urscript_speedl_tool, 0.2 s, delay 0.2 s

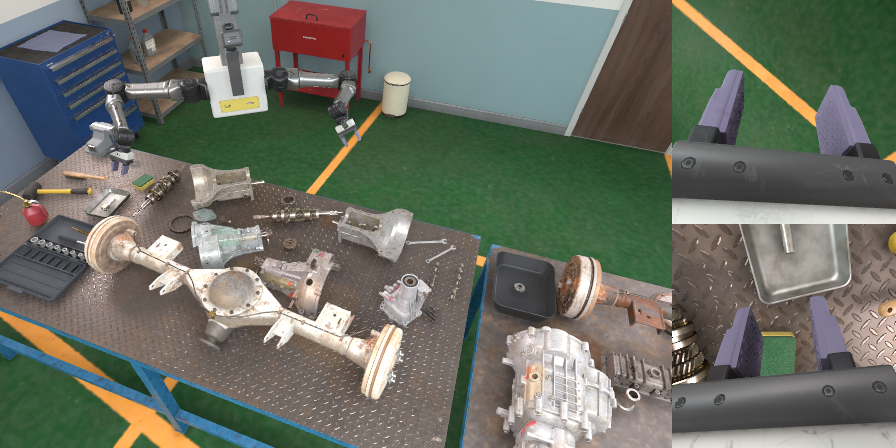R -1056 1315 1691, -30 87 -38, -93 -18 32, 42. L 97 1248 1859, 46 77 -44, -87 49 -7, 62. Base. Camera 1473, 1 70 71, 100 -1 0

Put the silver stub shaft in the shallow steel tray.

speedl(in_tool([-0.007, -0.003, -0.016, 0.00, 0.06, 0.02]), a=5) # right
rq_move(141) # right
speedl(in_tool([0.000, 0.000, 0.000, 0.00, 0.00, 0.00]), a=5) # left
rq_move(87) # left
set_base([0.000, 0.000, 0.00])
